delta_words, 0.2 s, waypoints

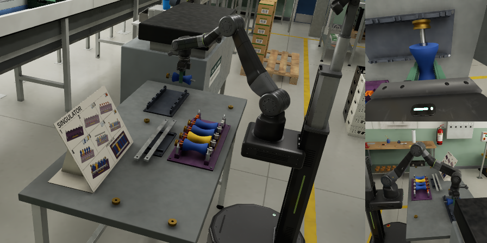R 69 789 2152, 0 100 0, 27 0 96, 35. Base. Camera 916, 4 44 90, 100 -9 0

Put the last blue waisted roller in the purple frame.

R right 24 up 1 near 49 tipaway 0 close 34 B500500500
